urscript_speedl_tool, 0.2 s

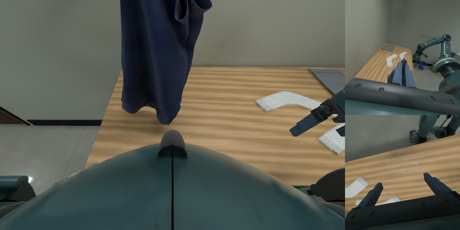R 368 287 157, 0 100 0, -100 0 0, 110. L -59 -22 343, 97 26 0, 0 0 -100, 5. Base. Head 0 54. Camera 1336, 0 81 58, 100 0 0

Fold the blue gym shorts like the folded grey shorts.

speedl(in_tool([0.000, 0.000, 0.000, 0.00, 0.00, 0.00]), a=5) # right
rq_move(0) # right
speedl(in_tool([0.000, 0.000, 0.000, 0.00, 0.00, 0.00]), a=5) # left
rq_move(245) # left
set_base([0.000, 0.000, 0.00])
set_head([0.00, 0.00])
